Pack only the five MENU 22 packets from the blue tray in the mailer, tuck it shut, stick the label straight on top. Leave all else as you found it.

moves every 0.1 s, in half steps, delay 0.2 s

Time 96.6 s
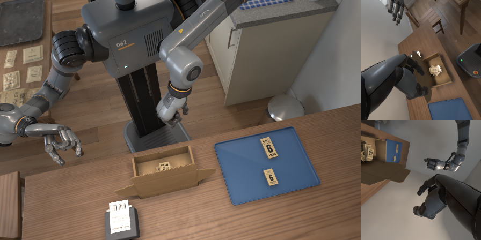C562 R414677318548533419587485546019t517522624i526571625m506544575r487540567e366716409 L495678351535594505582467546019t517479623i526429625m506457575r487460566e553601425

R500462500e502460501 L500462500e500460500
R500460500e502460501 L500460500e500458500
R500458500e500458500 L502458501e500458500
R500458500e500458500 L502458501e500458500
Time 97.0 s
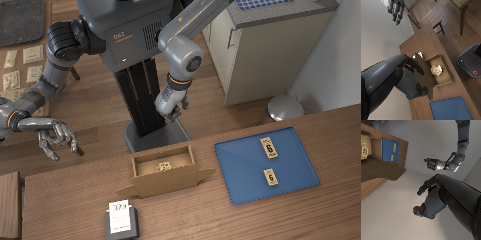C562 R414668318548533419587485546019t517522624i526571625m506544575r487540567e366707409 L495669351535594505582467546019t517479623i526429625m506457575r487460566e553592425

R500458500e500458500 L500458500e500458500
R500460500e500458500 L500460500e498460499
R500462500e500460503 L499462502e498460499
R500468500e503462505 L499468502e500460497
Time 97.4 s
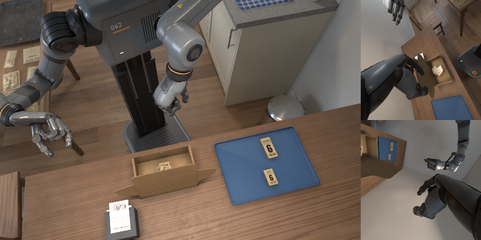C562 R414659318548533419587485546019t517522624i526571625m506544575r487540567e366698409 L495660351535594505582467546019t517479623i526429625m506457575r487460566e553583425

R499474502e507466508 L500474500e500464497
R500480503e505478504 L500482500e500476497
R502488501e500488500 L500488500e500488500
R501494498e498494499 Le500496500
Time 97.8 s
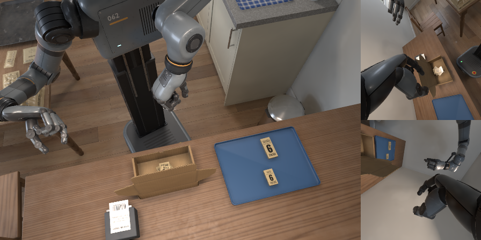C562 R414653318548533419587485546019t517522624i526571625m506544575r487540567e367691411 L495654351535594505582467546019t517479623i526429625m506457575r487460566e553575424

hold
hold
L502498501
hold
L503500500
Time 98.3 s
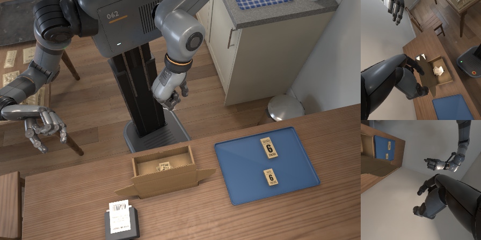C562 R414653318548533419587485546019t517522624i526571625m506544575r487540567e367690411 L495653351535594506582467546019t517479623i526429625m506457575r487460566e553575424

R503514493502502491500 L515514494500496503500
R505534481503504480500 L531530484501490506500
R507550475507508462500 L545548482498478512500
R510558475513512449500e565526544 L554562484493470518500e528522520
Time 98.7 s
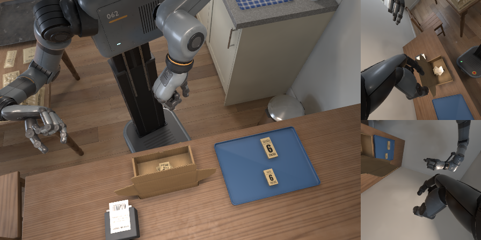C562 R414655317549531419587481545019t517522624i526571625m506544575r487540567e371692412 L497656351533594506582468548019t517479623i526429625m506457575r487460566e554577424

R510558478520518447500e542508557 L556570491492466522500e531522525
R507554482525522446500e526496560 L554570497491464524500e531526525
R504552488528522446500e521490558 L546570501490466525500e532530523
R503552487533524447500e519488553 L542572498489468530500e531534522
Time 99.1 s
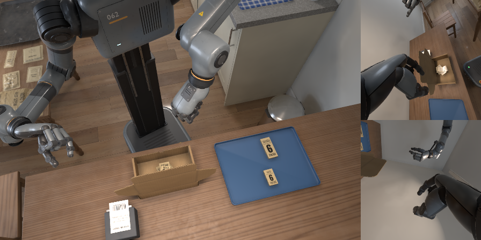C562 R416667311550522416577445532019t517522624i526571625m506544575r487540567e381695423 L508670347518598509572481566019t517479623i526429625m506457575r487460566e561582428

R503550487536526452500e516486551 L543570494491468531500e532542518
R504550488539528454500e512486548 L545570492492468532500e539560521
R506548489541528459500e511484544 L542570493491468534500e546580526
R506548492543530460500e513486538 L542568493492468535500e546594532
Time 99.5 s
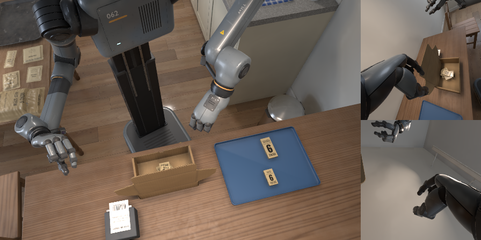C562 R416678308544525414552415501019t517522624i526571625m506544575r487540567e385692434 L516685346494600504555500583019t517479623i526429625m506457575r487460566e568592432

R505546494544530461500 L539564493495466535500e539604534
R502546494547530464500 L537562489498464534500e535616543
R501546493547530464500e529494521 L534560486499464533500e526622547
R501550493548528466500 L535558485502462532500
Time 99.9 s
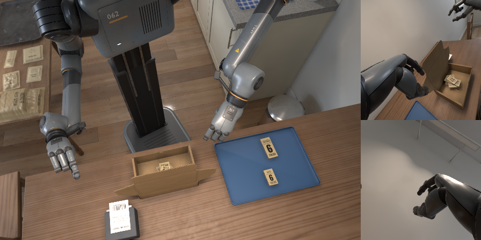C562 R417690306536542417520409463019t517522624i526571625m506544575r487540567e390690441 L523700345468595496531514594019t517479623i526429625m506457575r487460566e577614439

R503554493551526469500 L532554482504460534500
R501554493551528469500e519508495 L529554483505458532500
R501552493551526469500e488508483 L528552481509458530500
R501554493551524469500e449506467 L526550480512456527500
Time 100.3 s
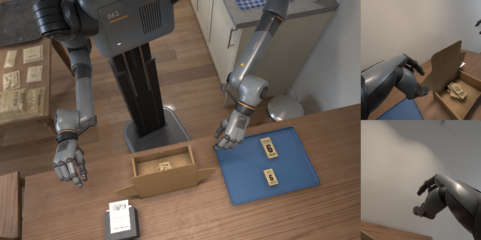C562 R418702305534562429487429431019t517522624i526571625m506544575r487540567e395691442 L529712341448585487499515599019t517479623i526429625m506457575r487460566e578639448

R499558492552520467500e418502452 L522546476514456524500
R498560490552518467500e412498440 L519546477517454524500
R501562493552512467500 L514542476518454522500
R507562495552508467500 L513540477519454521500
